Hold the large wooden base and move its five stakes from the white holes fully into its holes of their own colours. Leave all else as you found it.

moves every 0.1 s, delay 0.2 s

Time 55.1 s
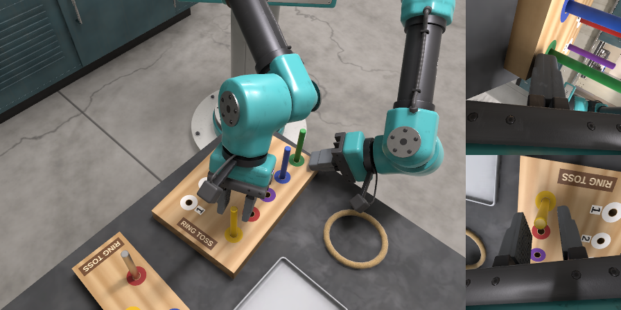C552 R505643332488594467406500534032 L545664370418550528452413516000

R500489521
R501491524
R502493530
R502498537
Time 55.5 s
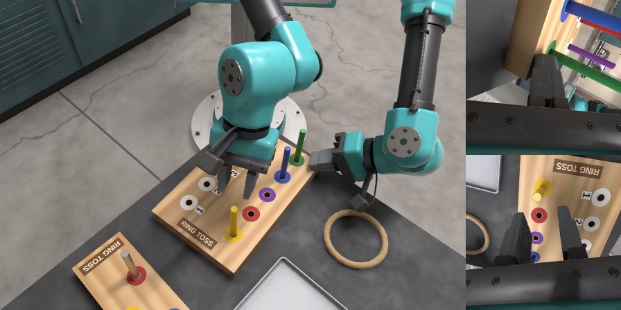C552 R505636338488594467406500534032 L545664370418550528453413516000

R502500544
R503501549
R503501552
R502502552
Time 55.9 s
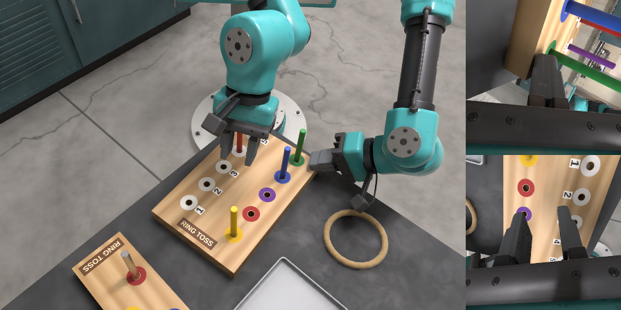C552 R507634357488594467406500534032 L545664370418550528453413516000

R502504545
R502508532
R501508519
R500505508
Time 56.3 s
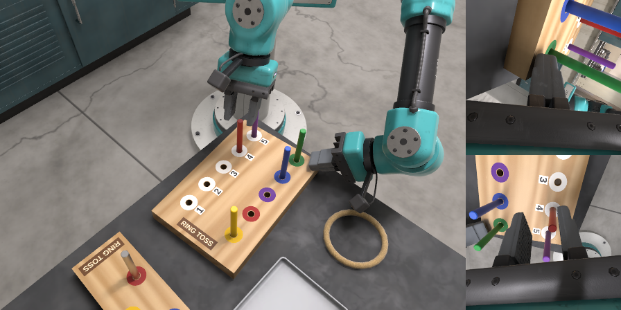C552 R508635377488594467406500534032 L545664370418550528453413516000

hold
hold
hold
hold
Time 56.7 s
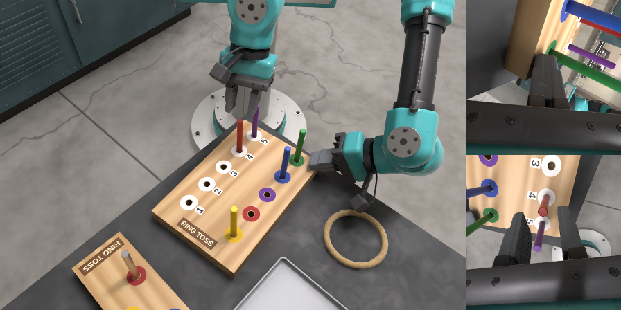C552 R508637381488594467406500534032 L545664370418550528453413516000

hold
R500500498
hold
hold
R500501500
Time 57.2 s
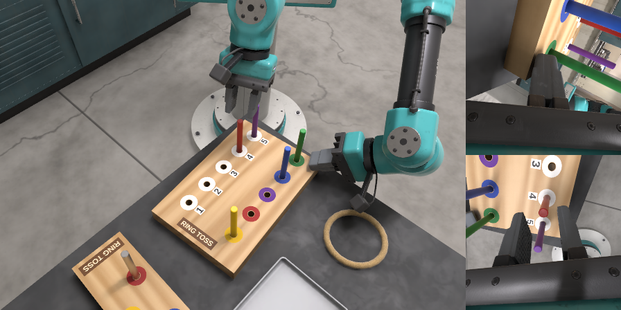C552 R508637380488594468406500534032 L545664370418550528453413516000

hold
R500501500
R501508501
R501518502
R501525501
R500527500500500500490
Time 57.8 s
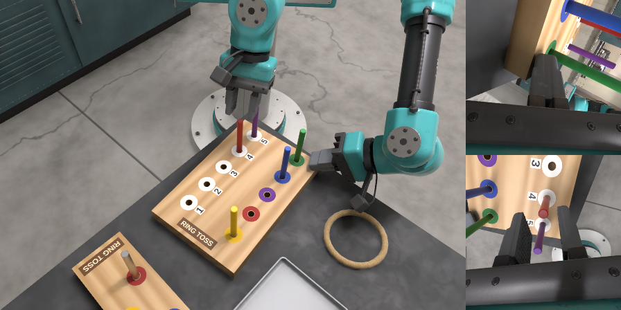C552 R508641381488594468406500534032 L545664370418550528453413516000

R500522500
R500514500
R500506499
hold
